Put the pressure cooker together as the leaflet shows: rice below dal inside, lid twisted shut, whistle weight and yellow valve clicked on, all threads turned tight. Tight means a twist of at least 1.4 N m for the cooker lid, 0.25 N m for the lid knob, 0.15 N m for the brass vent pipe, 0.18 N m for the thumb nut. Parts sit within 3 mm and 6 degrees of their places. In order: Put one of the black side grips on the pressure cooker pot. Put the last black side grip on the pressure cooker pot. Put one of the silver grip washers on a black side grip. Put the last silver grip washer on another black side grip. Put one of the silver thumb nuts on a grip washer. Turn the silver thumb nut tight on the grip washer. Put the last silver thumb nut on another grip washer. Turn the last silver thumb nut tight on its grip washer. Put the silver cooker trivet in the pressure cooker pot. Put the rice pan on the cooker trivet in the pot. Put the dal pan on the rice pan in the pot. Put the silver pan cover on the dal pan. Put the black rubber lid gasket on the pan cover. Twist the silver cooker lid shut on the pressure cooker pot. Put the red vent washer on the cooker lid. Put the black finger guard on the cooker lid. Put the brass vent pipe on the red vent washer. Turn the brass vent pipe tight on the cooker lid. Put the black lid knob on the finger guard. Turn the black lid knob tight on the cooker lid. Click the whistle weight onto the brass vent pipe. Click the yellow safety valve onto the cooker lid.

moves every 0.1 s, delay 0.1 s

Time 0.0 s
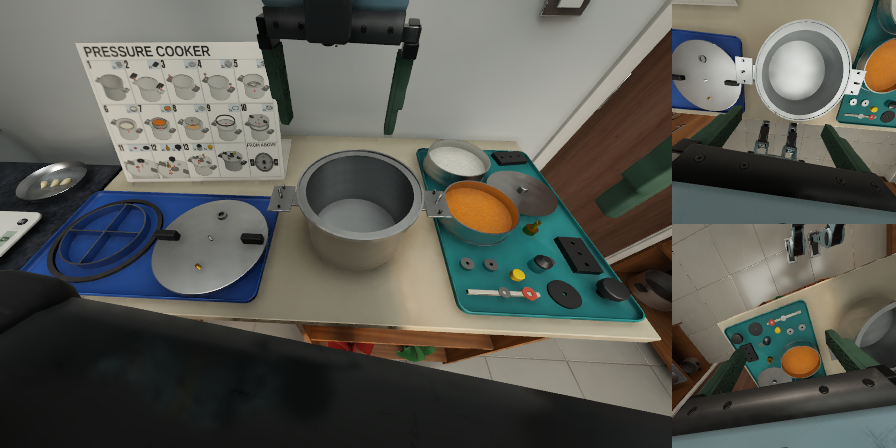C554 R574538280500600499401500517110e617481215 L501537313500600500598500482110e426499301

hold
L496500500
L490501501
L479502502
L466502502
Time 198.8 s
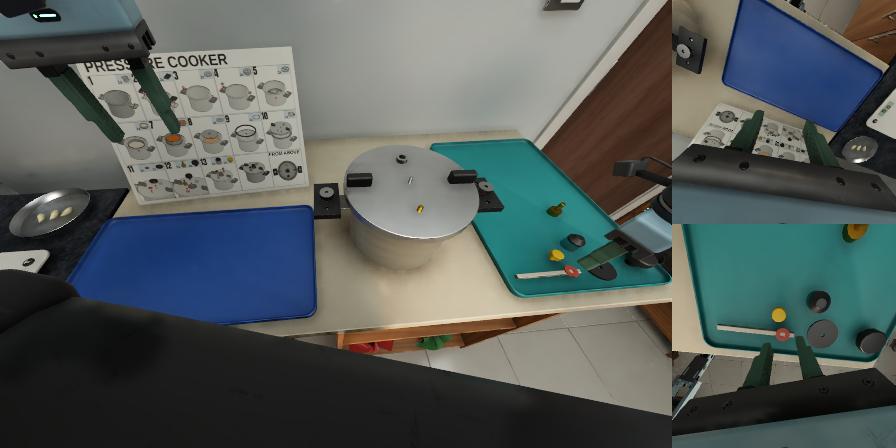C554 R616593298500600500590500543032e642541226 L441542316500600500404500471055e377519284

R501500500
hold
hold
R500506499
R499513499
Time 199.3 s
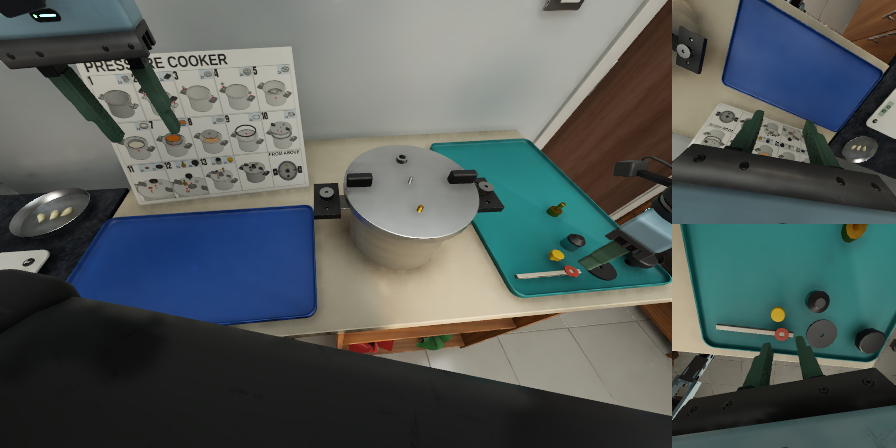C554 R617593298500600500590500543032e643541225 L441542316500600500404500471055e377519284

R499519499
R498521499501500500500
R499517499e500501499
R500511499
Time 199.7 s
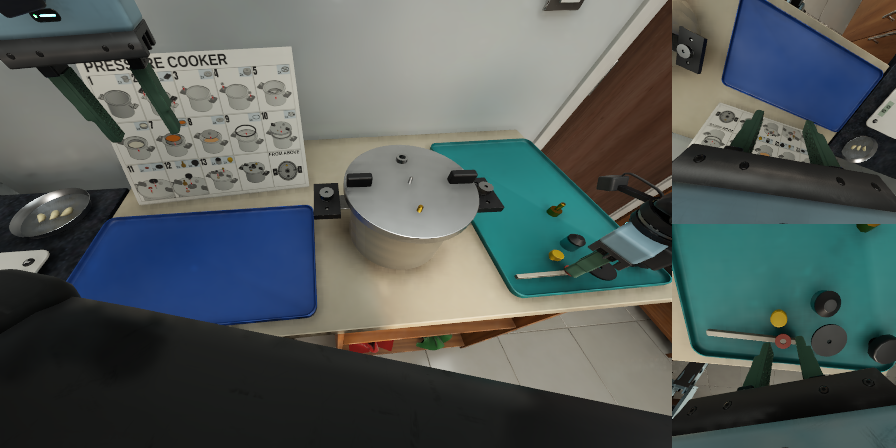C554 R616601297500600500590500543032e643543225 L441542316500600500404500471055e377519284

R500505500
R500504500
hold
hold
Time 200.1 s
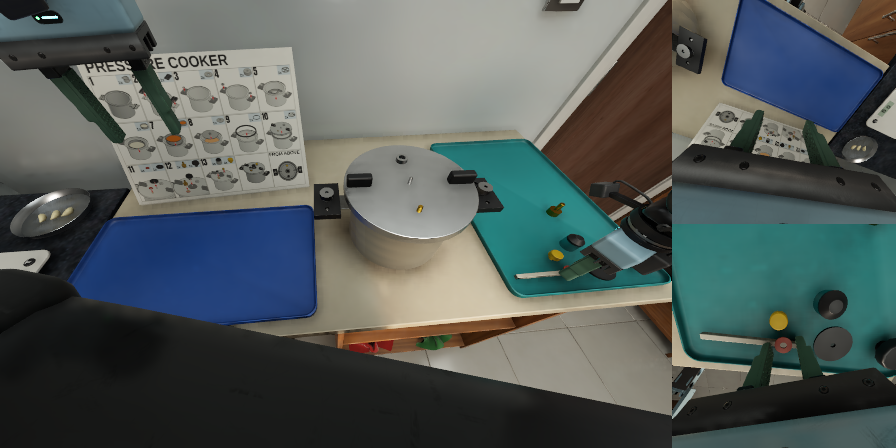C554 R616604297500600500590500543032e643543225 L441542316500600500404500471055e377519285

hold
R499500500500500500467
hold
R500500500
hold
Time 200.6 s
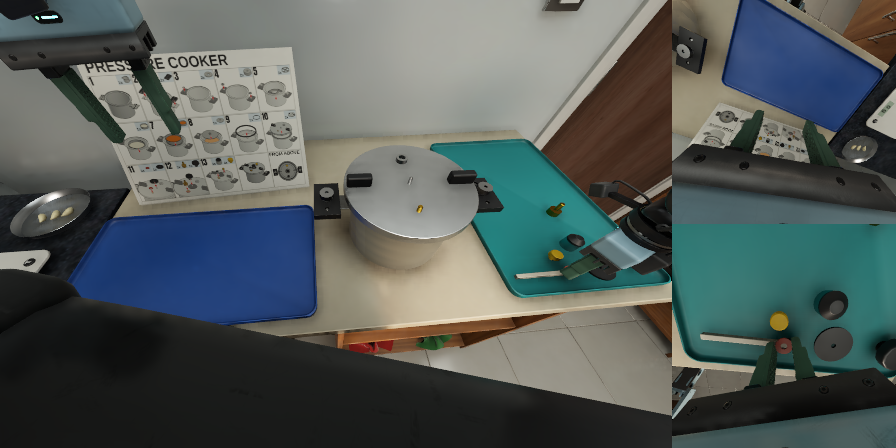C554 R616604297500600500590500543021e643543225 L441542316500600500404500471055e377519285

hold
hold
R500492500
R497483500
R487473501
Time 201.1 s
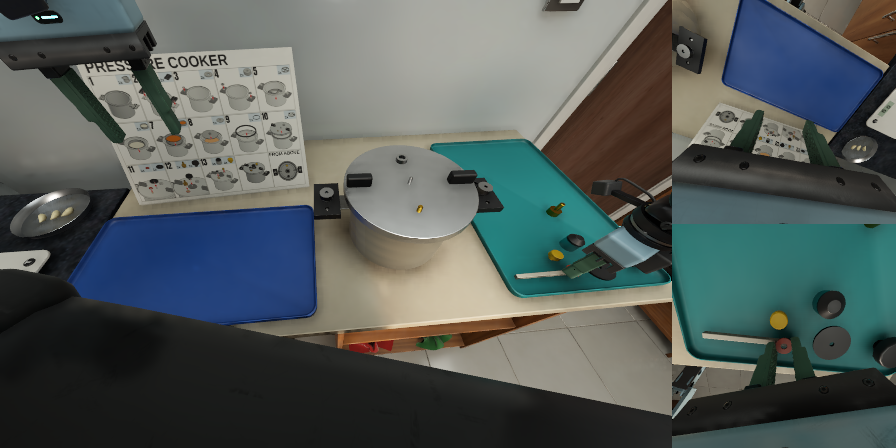C554 R616601298500600501590500543021e643543225 L441542316500600500404500471055e377519284

R475466502
R460464504
R450466505e492485529
R445467506e488481535
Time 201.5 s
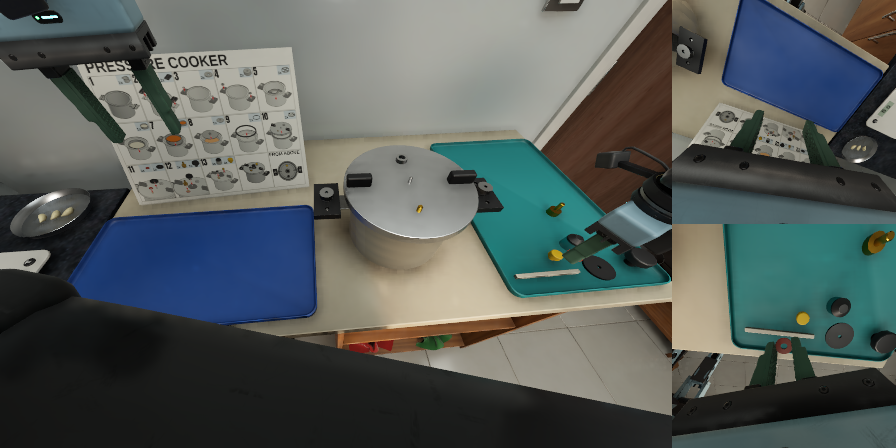C554 R603587299500600501590499543021e641540230 L441542316500600500404500471055e377519285

R444467506
R443468505500501501500
R443470505
R442472506
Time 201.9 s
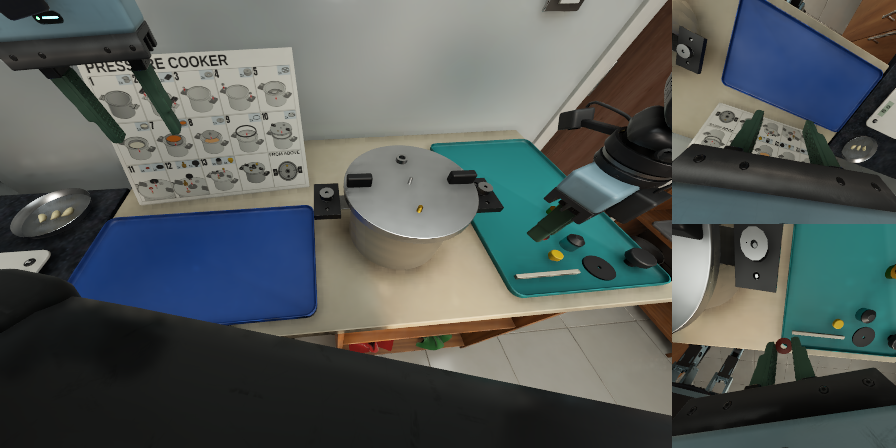C554 R579573301501600501591499542021e635532246 L441542316500600500404500471055e377519285

R441476506e468478540 Le500501500
R439480506e463479540
R440484506e461482537
R448489505e463484530
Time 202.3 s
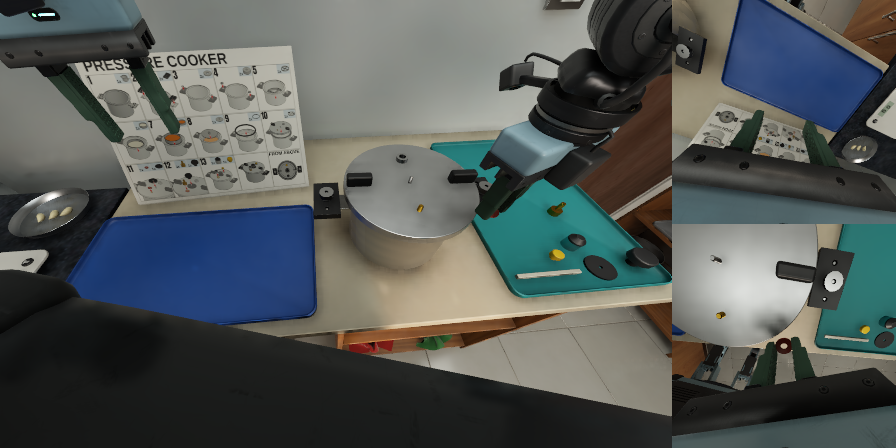C554 R554563303501600500591499542021e621523263 L441542316500600500404500471055e377519284

R459493504
R473496503500500501500
R485498502
R493499501
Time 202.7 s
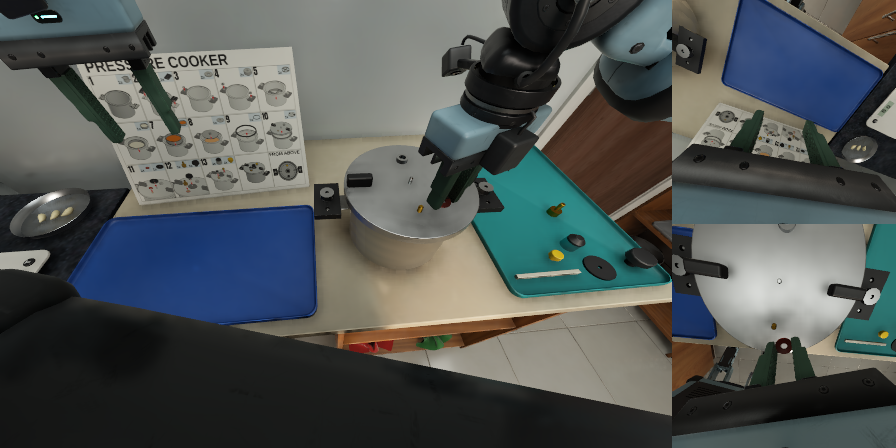C554 R538560305500600500591499542021e608518274 L441542316500600500404500471055e377519284

R497499500
hold
hold
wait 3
R497506504
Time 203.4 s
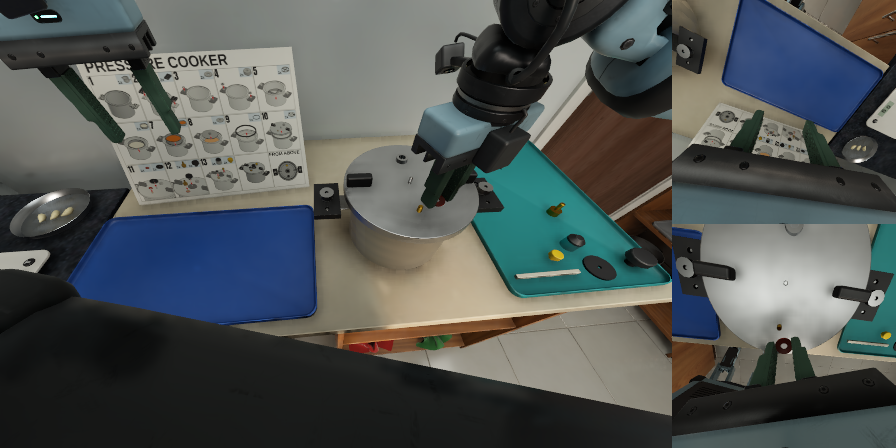C554 R537560305500600500591500542021e606518275 L441542316500600500404500471055e377519284

R494511507
R494514507
R495514506
R497512504
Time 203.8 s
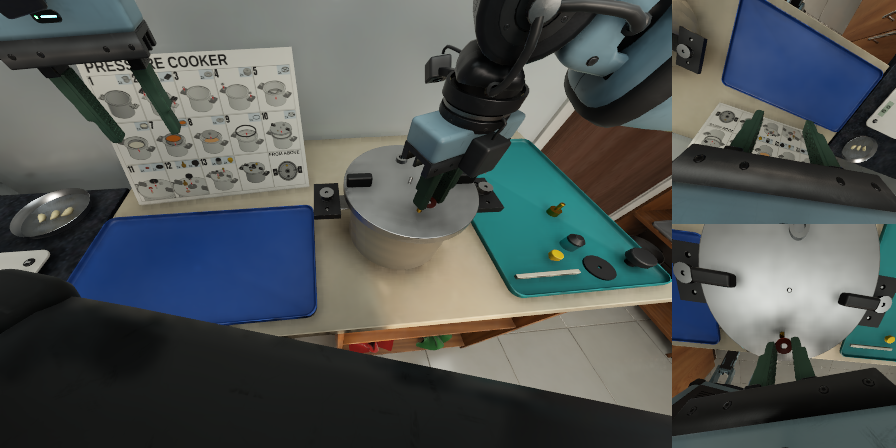C554 R535564307500600500591500542021e605520276 L441542316500600500404500471055e377519284

R499509501
R500505500
R500503500
hold
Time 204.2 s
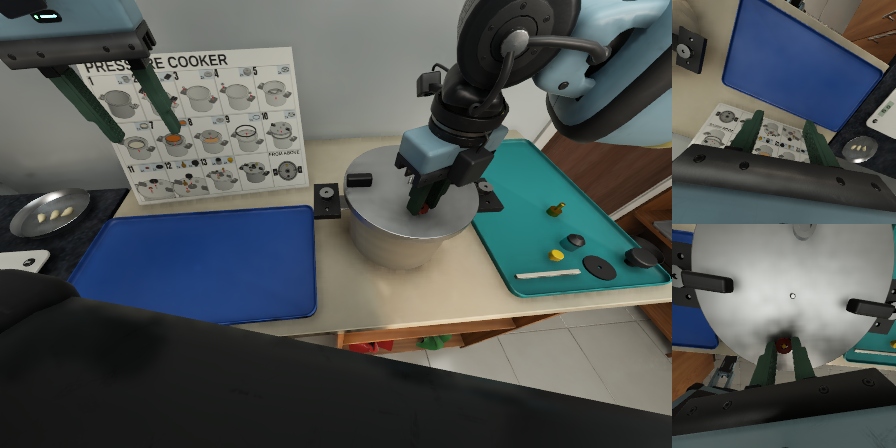C554 R534568308500600500591500542021e604522277 L441542316500600500404500471055e377519284

hold
hold
R500503500
R500506500
R500505500
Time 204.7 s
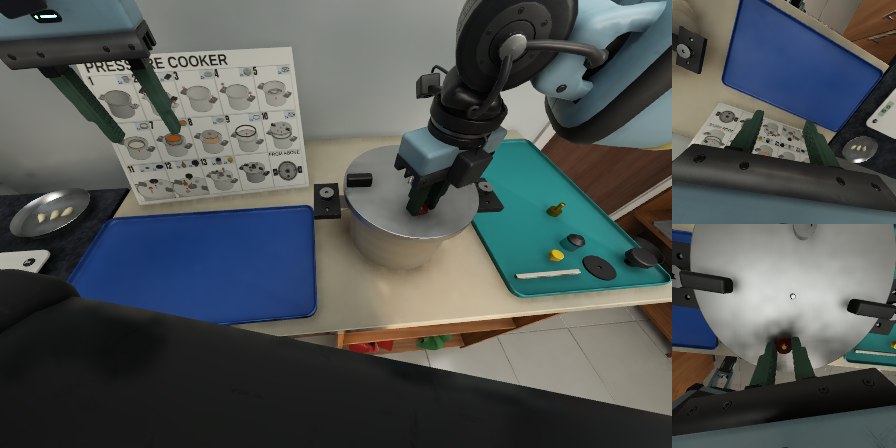C554 R534569308500600501591500542021e604522277 L441542316500600500404500471055e377519284

R500503500499500500510
hold
hold
hold
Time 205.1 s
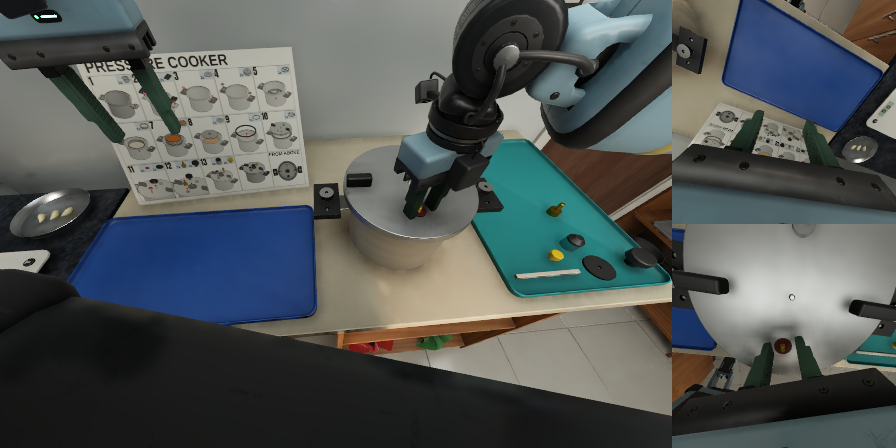C554 R534570308500600500591500542031e604523278 L441542316500600500404500471055e377519284

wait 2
R499494499
R501487499500499500533
R509480499
R520480499500499500500
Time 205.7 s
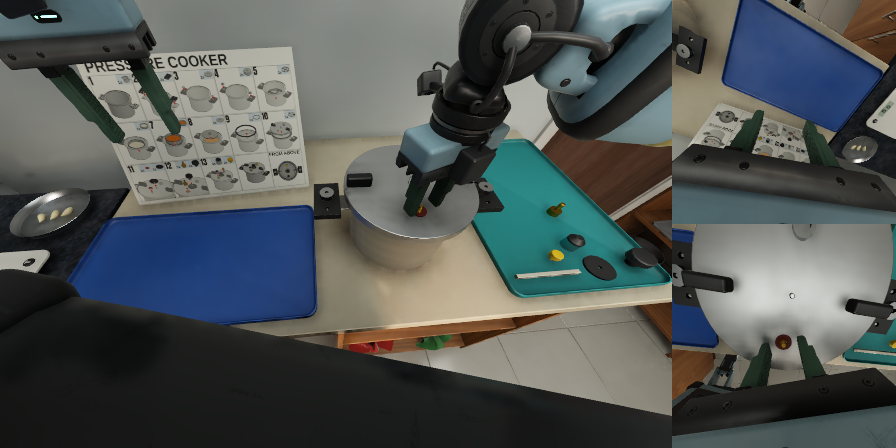C554 R535566308500600500590500543044e604522277 L441542316500600500404500471055e377519284

R536489498500499500500
R549500496500498500500
R557507495500497500500e541510466
R561509496500497500500
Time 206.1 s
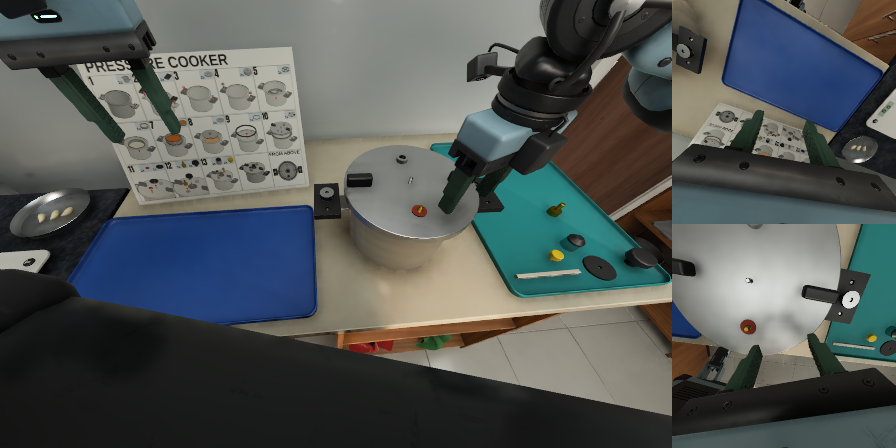C554 R551563307500600500589500545064e614522270 L441542316500600500404500471055e377519284

R561513496500497500500
R559518495500497499500
R558522495500497499500
R558524496500497499500
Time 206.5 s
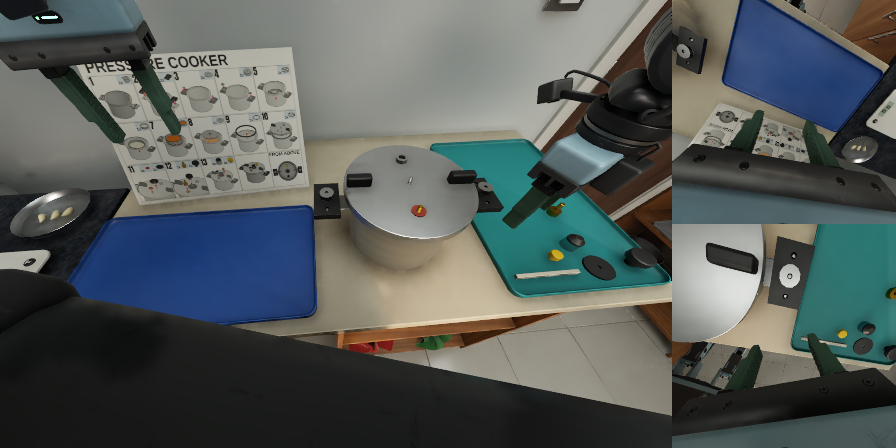C554 R577569305500600500587500549064e630529254 L441542316500600500404500471055e377519284

R557526496500497500500
R556526496500497500500e516512465
R557526495500497499500e513511467
R556524496500497499500e510510471
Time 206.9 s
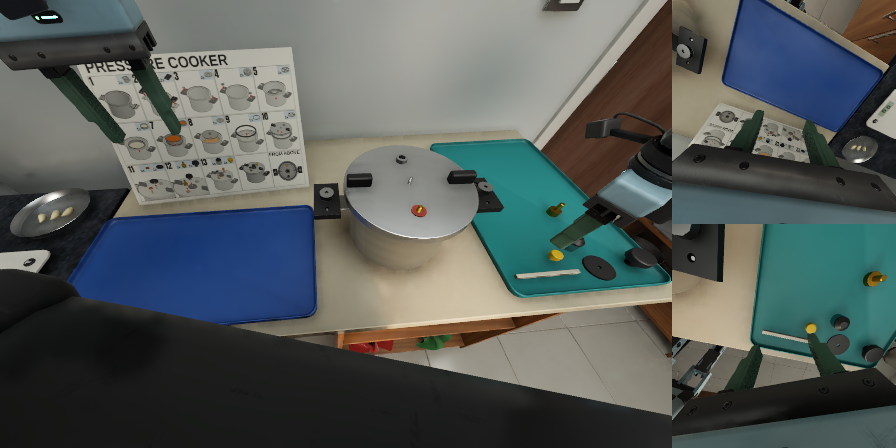C554 R602581303499600500585501553064e639536238 L441542316500600500404500471055e377519284

R555525496500497499500e508510473
R554524496500497499500e506508477
R545521496e504506483
R533515498500498500500
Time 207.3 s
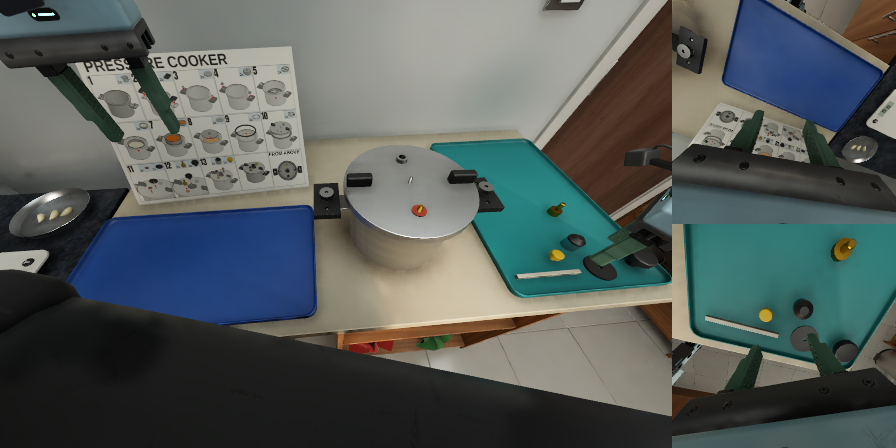C554 R625591301500600500582500557064e642539227 L441542316500600500404500471055e377518284

R520508499
R511505499
R505503500
R502501500
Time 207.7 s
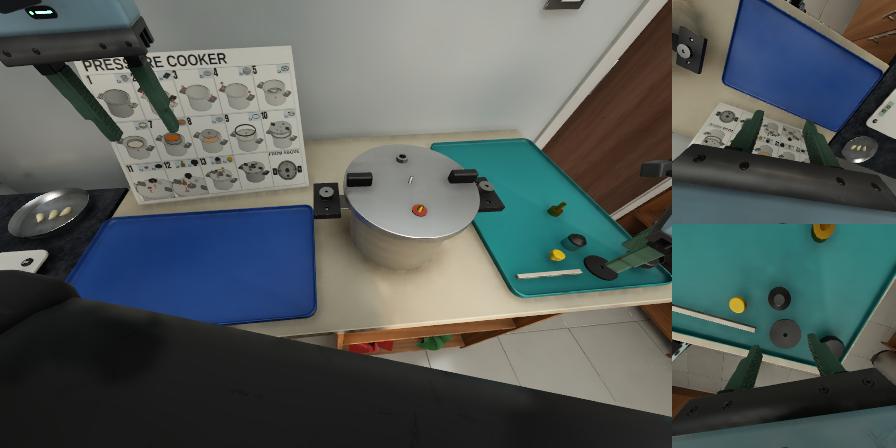C554 R633594300499600500582501558064e643541224 L441541316500600500404500471055e377518284

R501500500
hold
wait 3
R500506500
R500513500
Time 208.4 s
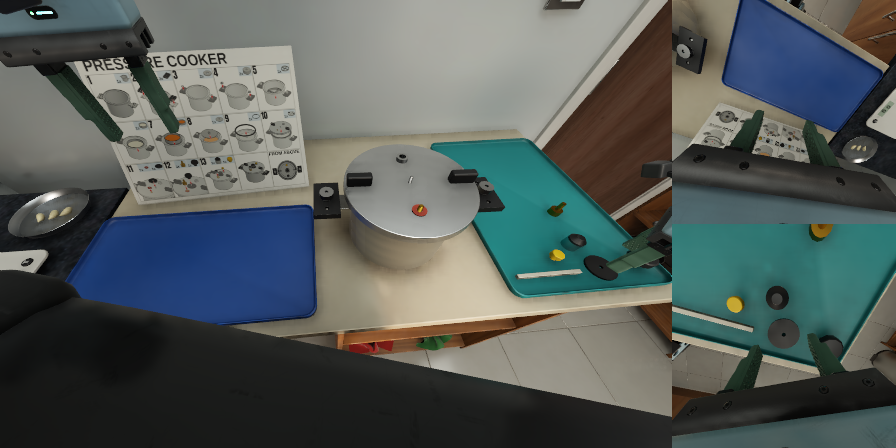C554 R633594300500600500582500558064e643541224 L441541316500600500404500471055e377518284

R500519500
R500522500
R500518500
R500511500
